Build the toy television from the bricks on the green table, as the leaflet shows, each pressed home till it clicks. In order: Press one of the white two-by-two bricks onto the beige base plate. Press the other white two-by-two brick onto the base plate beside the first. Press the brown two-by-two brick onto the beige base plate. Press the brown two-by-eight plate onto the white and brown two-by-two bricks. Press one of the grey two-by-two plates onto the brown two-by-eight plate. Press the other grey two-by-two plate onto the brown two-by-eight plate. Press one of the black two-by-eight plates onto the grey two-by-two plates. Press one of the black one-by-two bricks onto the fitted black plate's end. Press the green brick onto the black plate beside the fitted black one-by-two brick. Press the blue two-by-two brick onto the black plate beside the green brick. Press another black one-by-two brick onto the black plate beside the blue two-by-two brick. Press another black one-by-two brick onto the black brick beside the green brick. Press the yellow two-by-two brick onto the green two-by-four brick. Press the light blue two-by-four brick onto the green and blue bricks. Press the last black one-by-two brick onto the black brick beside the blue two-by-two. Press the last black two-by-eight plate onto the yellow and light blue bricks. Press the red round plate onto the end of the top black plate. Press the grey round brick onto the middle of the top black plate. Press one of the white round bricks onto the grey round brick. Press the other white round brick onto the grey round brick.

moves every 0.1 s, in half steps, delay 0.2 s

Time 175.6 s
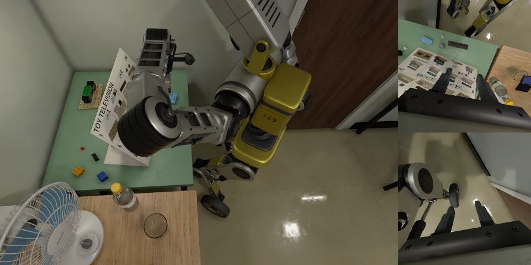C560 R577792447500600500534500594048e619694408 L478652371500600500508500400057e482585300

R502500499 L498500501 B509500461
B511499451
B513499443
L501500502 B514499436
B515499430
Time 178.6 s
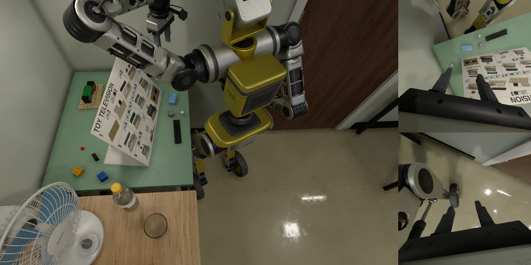C560 R594792451500600500577500564048e612694396 L471652435500600500457500410057e439585371

hold
hold
hold
hold
R500502500 L500502500
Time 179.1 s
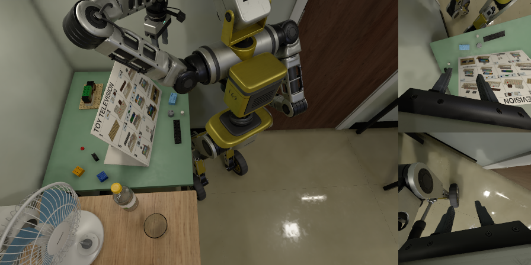C560 R592792453500600500575500567048e612694398 L470652432500600500461500408057e440585367

R500514500e500514500 L500514500e500514500
R500530500e500532500 L500530500e500532500
R500544500e500542500 L500544500e500542500
R500552500e498546503 L500552500e499544502
R500550500e498546503 L500550500e499544502
R500544500e499544502 L500544500e500542500
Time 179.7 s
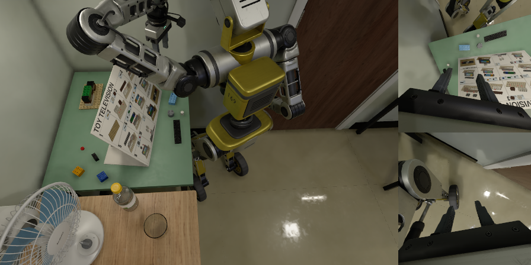C560 R592798453500600500575500567048e612700398 L470658432500600500461500408057e440591367

R500540500e500540500 L500540500e500542500
R500532500e502538497 L500532500e501540498
R500516500e503524495 L500516500e502528497
hold
hold
